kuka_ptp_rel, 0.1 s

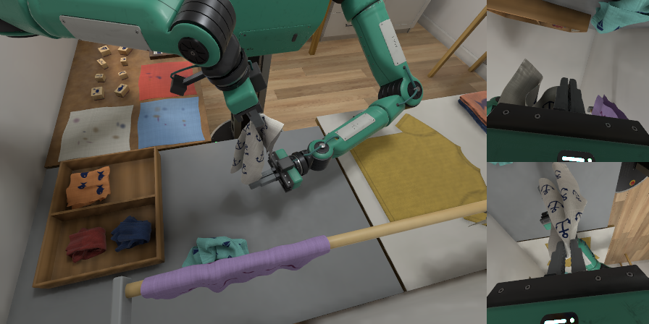R joints 113 54 -99 113 -61 73 -32, 518 -169 366, 1 42 -91, -100 1 0, 10. L joints 55 20 -82 91 -36 10 -87, 569 -176 161, 18 -98 -8, 98 18 -2, 2. Torso joints 652. Base. Camera 826 -283 719, -50 15 -85, 24 97 3

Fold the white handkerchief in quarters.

R: PTP_REL {A1 -0.44, A2 0.92, A3 0.10, A4 0.08, A5 0.29, A6 0.00, A7 -0.81}
R: GRIP(5.9)
L: PTP_REL {A1 2.47, A2 1.44, A3 -2.03, A4 1.55, A5 0.30, A6 -0.50, A7 1.66}
L: GRIP(0.0)
